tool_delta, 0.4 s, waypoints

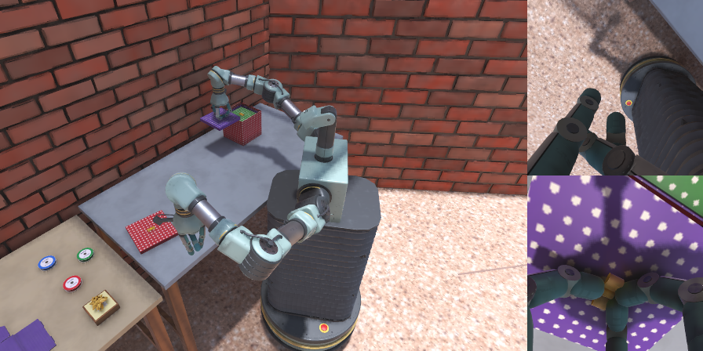R -233 930 1588, -1 100 0, 75 0 -66, 8, tips 0 -18 132, 6 6 132, -7 6 131. L -226 851 682, 0 100 0, -55 0 83, 32, tips 0 -34 130, 16 -14 157, -15 -7 155. Base. Camera 1936, 0 64 77, 100 1 0

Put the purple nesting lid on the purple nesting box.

R623503497500500500492t500506497i495494495m505496496 L499501500500501500501t500500500i500500500m500500500 B500501500
